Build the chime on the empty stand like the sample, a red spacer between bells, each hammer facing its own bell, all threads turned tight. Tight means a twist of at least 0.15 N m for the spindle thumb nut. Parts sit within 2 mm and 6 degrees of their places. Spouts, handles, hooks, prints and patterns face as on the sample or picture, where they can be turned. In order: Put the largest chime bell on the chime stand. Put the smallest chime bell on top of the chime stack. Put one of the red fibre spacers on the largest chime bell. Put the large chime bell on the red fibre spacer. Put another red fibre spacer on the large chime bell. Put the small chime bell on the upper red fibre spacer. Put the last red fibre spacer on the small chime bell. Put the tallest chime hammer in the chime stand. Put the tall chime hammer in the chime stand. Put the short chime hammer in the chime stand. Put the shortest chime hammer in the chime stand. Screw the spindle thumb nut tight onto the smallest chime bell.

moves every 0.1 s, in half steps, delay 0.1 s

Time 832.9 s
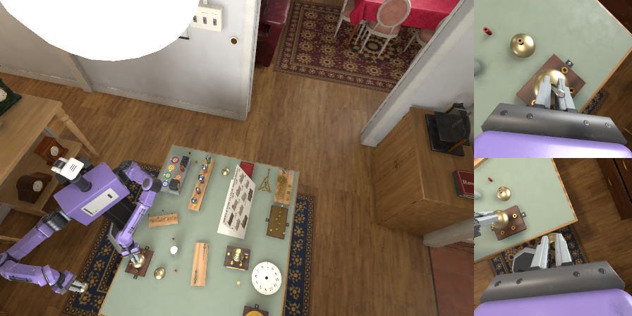C559 R301883270541589482459500409015e201863295 L354923310518586453407500464014e380844406

hold
hold
hold
L498500502500500500524
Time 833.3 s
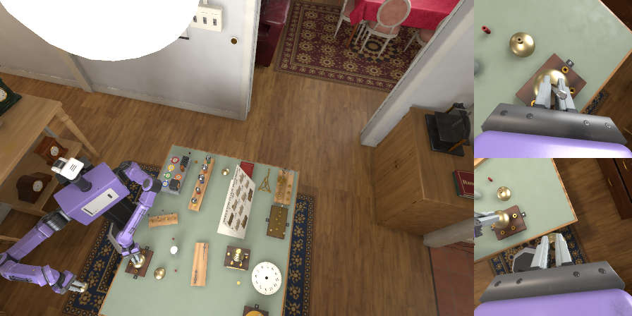C559 R301883270541589482459500409015e201863295 L354923310518586453407500464014e380845406

hold
hold
L502500500
L502500500
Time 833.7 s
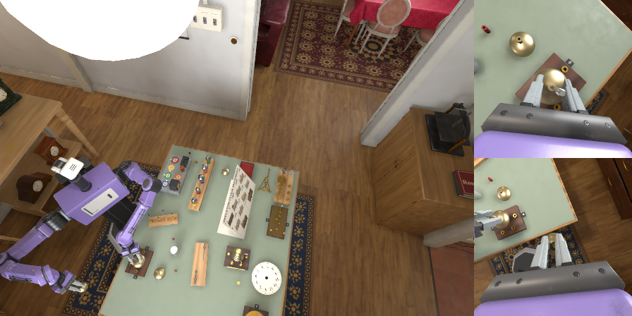C559 R300883270541589482459500409015e201863295 L354923311518586453407500464038e380845406

L499494506
L496486513
L491474526
L487466539
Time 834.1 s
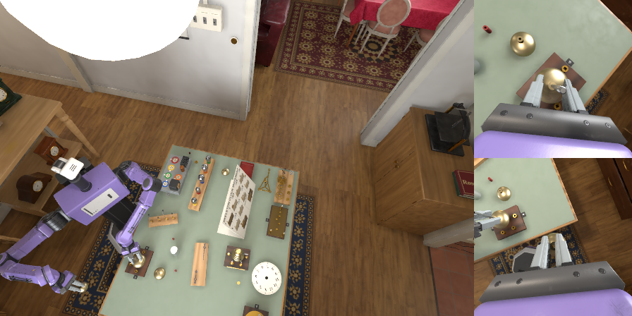C559 R301883270541589482459500409015e201863295 L354922312518586453407500464038e380843407

L491454557502502500500
L503448569502504500488
L545446560502506502500
L586454542502506502500
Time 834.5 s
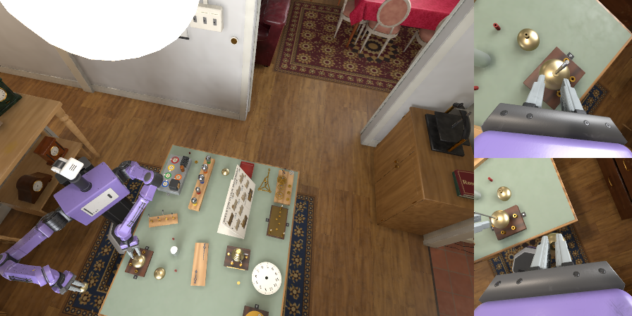C559 R300883270541589482459500409015e201863295 L354914321517586453406500466026e383838417

L620474511502506502500
L635494483502506502500
L639514462502506500500
L637526450502506500500
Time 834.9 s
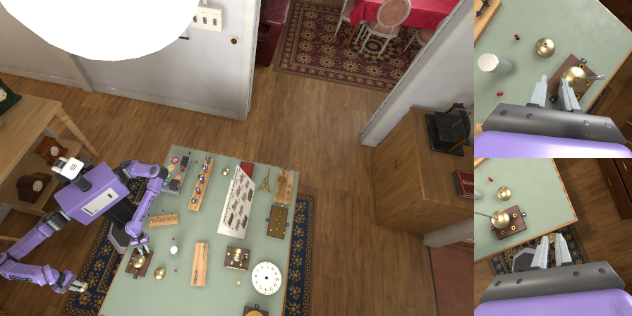C559 R301883270541589482459500409015e201863295 L374911321515587453405500469026e388842425

L631538443502506500500
L629546440502506500500
L624556437502506500500
L617564434
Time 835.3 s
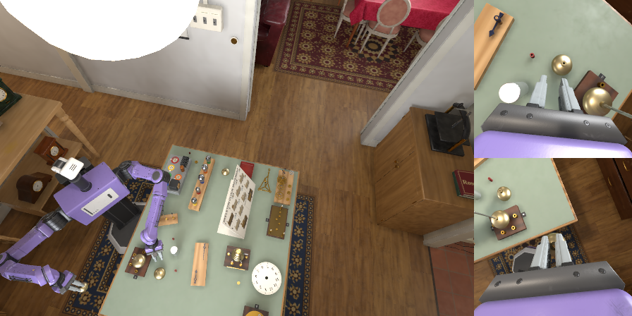C559 R301883270541589482459500409015e201863295 L394918312513588454404500472026e389851418

L602570437502504500500
L587570444500504500500
L563564457500504498500
L543556471
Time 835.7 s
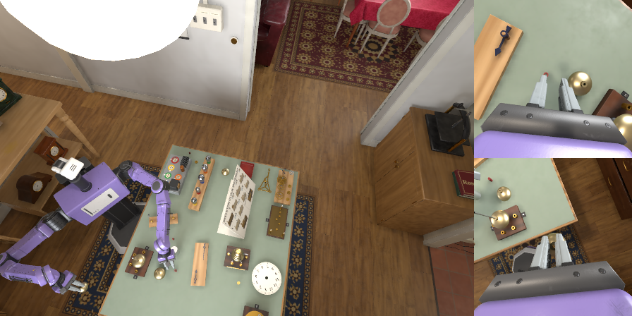C559 R301883270541589482459500409015e201863295 L409928302511589455403500475026e387862408

L521542484
L508532490
L501518496
L500510498500500500500
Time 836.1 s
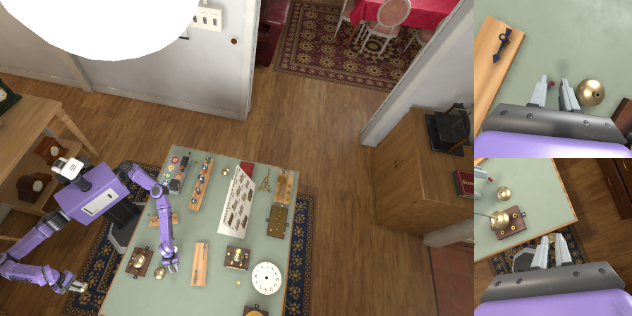C559 R301883270541589482459500409015e201863295 L412934300512588455403500475026e385867405

hold
hold
hold
L500512500
L500524498
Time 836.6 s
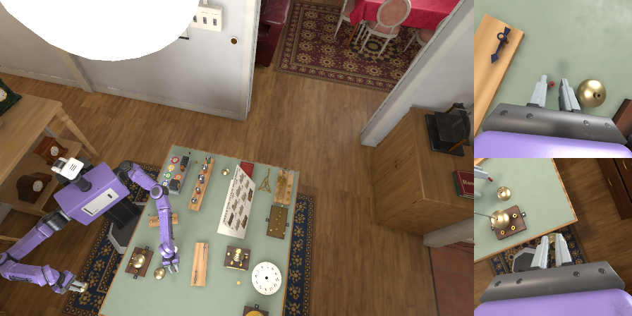C559 R301883270541589482459500409015e201863295 L412935300512588455403500475026e385868404

L499538496
L501544496
L500538498
L500526498
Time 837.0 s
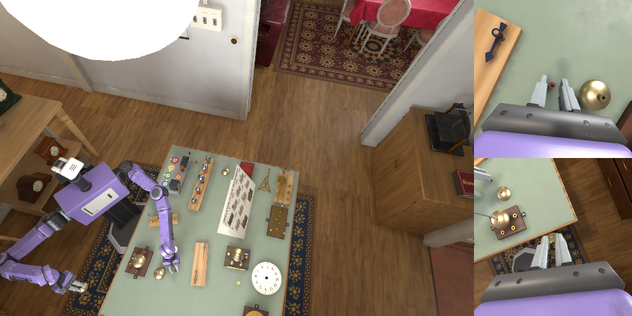C559 R301883270541589482459500409015e201863295 L412940299512588455403500475026e384871403

L500516500
hold
hold
L500500500500500500474
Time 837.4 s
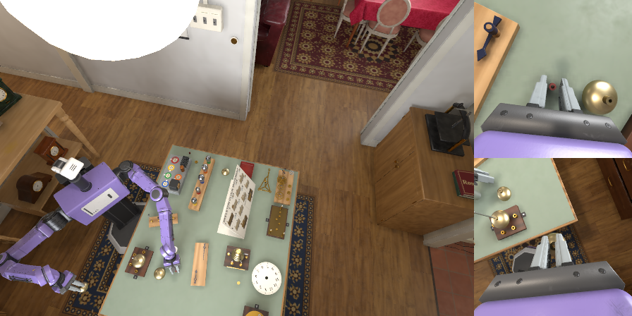C559 R301883270541589482459500409015e201863295 L412943299512588455403500475026e384872402

hold
hold
hold
hold
L500494500
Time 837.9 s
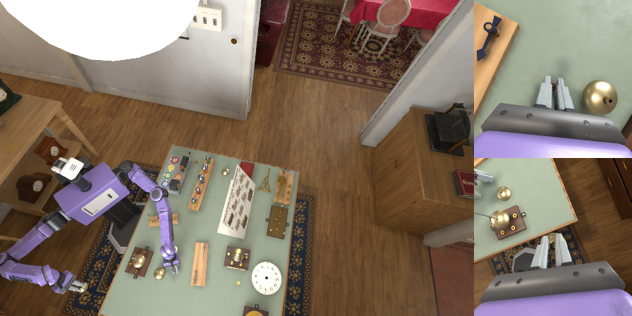C559 R301883270541589482459500409015e201863295 L412943299512588455403500475012e384872402

L500486500
L498472502
L495456503
L483438505500498500500
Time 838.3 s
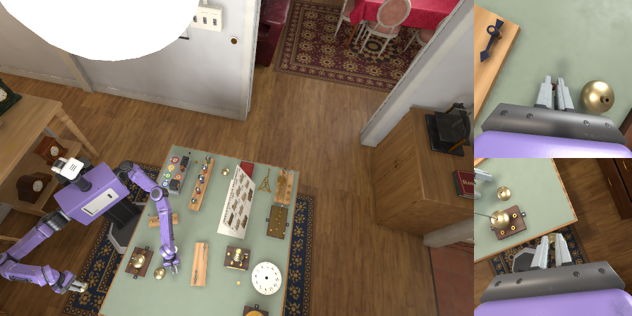C559 R301883270541589482459500409015e201863295 L412939299512588455403500475012e385870403

L467422509
L446408515500496500500
L427398521500494500500
L409398524500494502500
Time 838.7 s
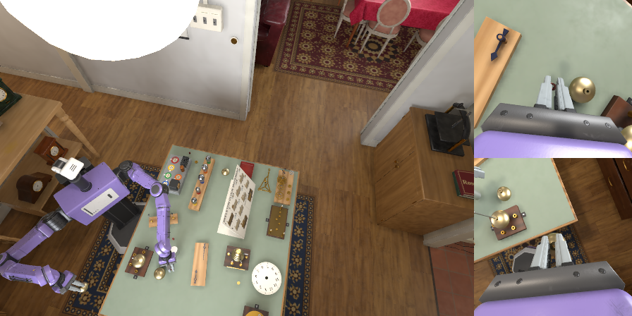C559 R301883270541589482459500409015e201863295 L405926301513588455404500473012e386860408

L398400529500494502500
L392406530500494502500e487416529
L386412531500494500500
L382418532502494500500
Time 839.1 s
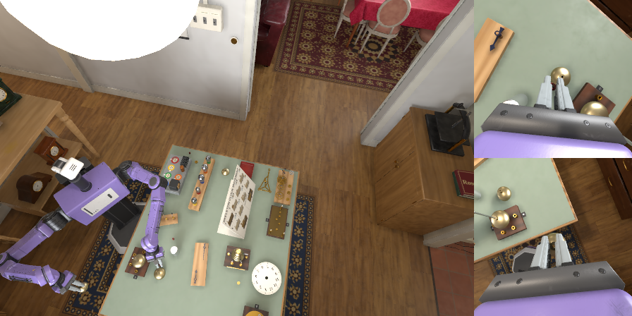C559 R301883270541589482459500409015e201863295 L388910305514588455405500470012e385847413

L378424532502494500500
L376428533502494502500
L374436533500494502500
L380450532500494502500
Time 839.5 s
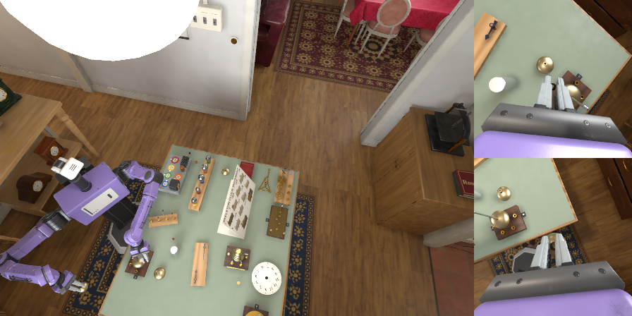C559 R301883270541589482459500409015e201863295 L369898311516588455406500467012e381836415

L391464528
L415482523500496500500
L440496516
L467508509
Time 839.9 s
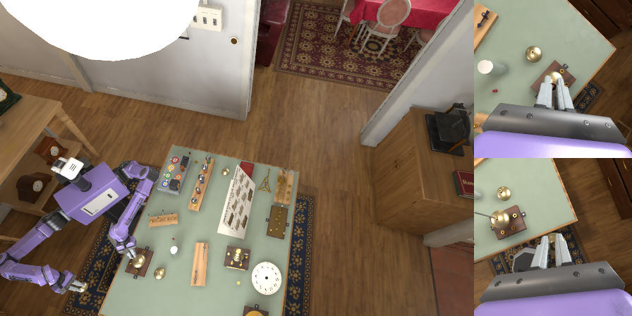C559 R300883270541589482459500409015e201863295 L354894315517588456407500465012e377831415

L485512505
hold
L498506500
hold
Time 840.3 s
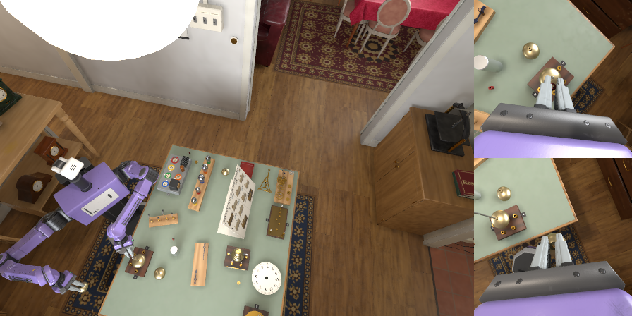C559 R301883270541589482459500409015e201863295 L352895315517588456407500464012e376831415

hold
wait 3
L501500496
L504502491
L507502482
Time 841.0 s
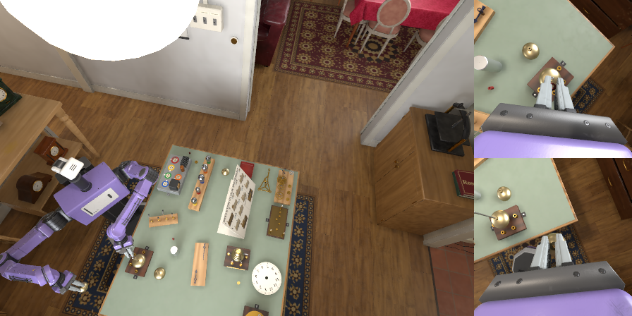C559 R301883270541589482459500409015e201863295 L353895314517588456407500464012e376831414

L510502478
L508502480
L507504486
L503508493
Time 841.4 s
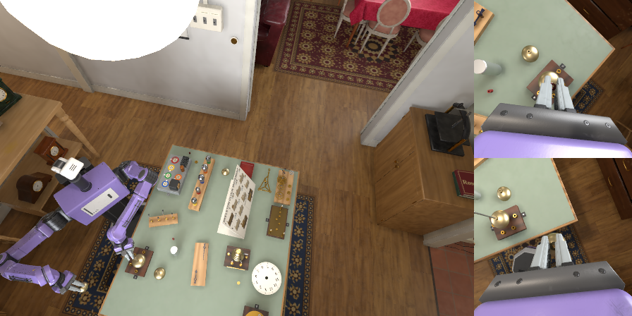C559 R301883270541589482459500409015e201863295 L354896311517588456407500464012e376832412

L502514498
L500524500
L500534500
L500550500
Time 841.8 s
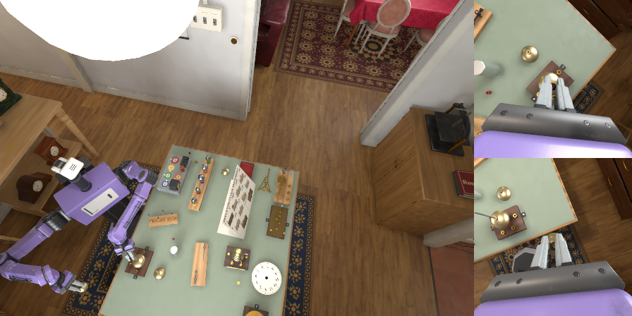C559 R301883270541589482459500409015e201863295 L354899311517588456407500464012e376833411

L500562500
L500574502
L500578502
L500576502
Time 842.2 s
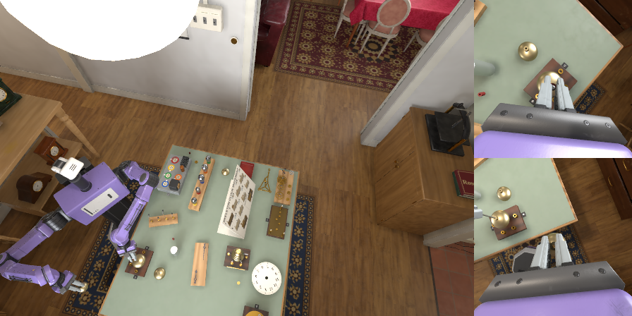C559 R301883270541589482459500409015e201863295 L354909311517588456407500464012e377837409

L500568500
L500556500
L498542500
L500530500
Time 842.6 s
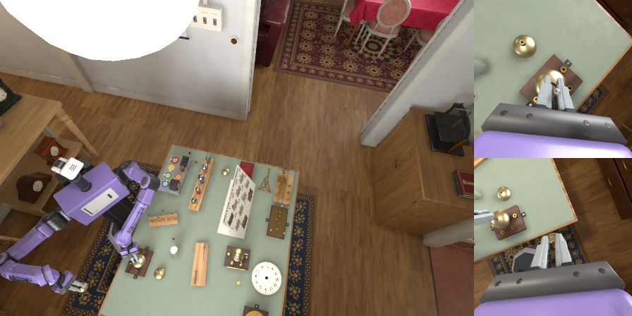C559 R301883270541589482459500409015e201863295 L354919311517588456407500464012e378841406

L500520500
hold
hold
hold
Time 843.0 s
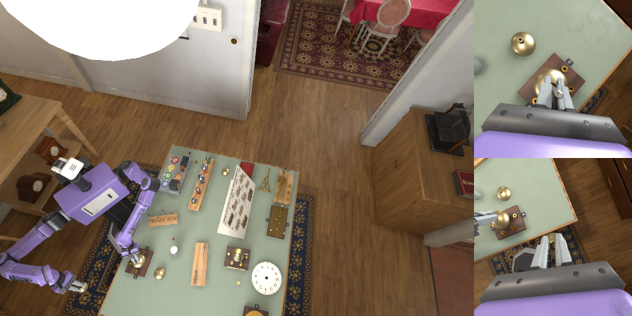C559 R301883270541589482459500409015e201863295 L354921311517588456407500464012e378842406

L500502502500500500526
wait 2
L500500500
L498498500
L497494505
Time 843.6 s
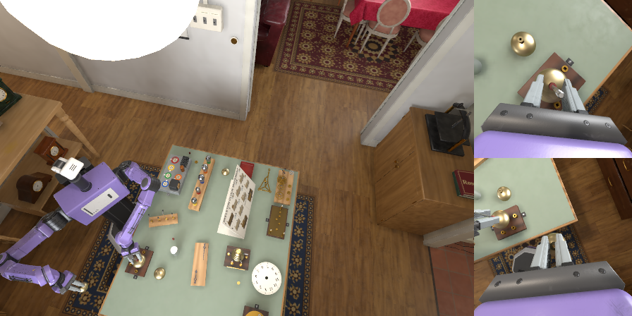C559 R301883270541589482459500409015e201863295 L354921311517588456407500464038e378842406

L496486511
L494478524
L491470536
L493466555502502502500
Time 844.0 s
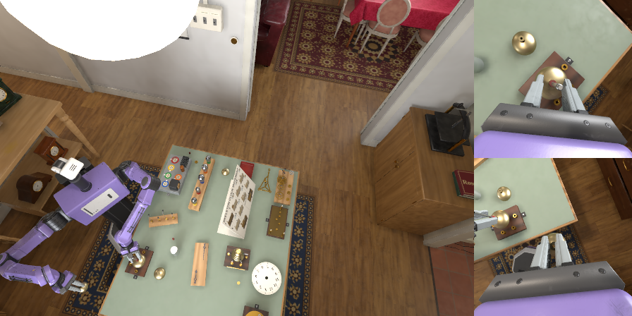C559 R301883270541589482459500409015e201863295 L353918314517588456407500464038e379840408

L501464565502504502500e514468560
L530466557502508502500
L560472537502508500500
L587490495504510499500
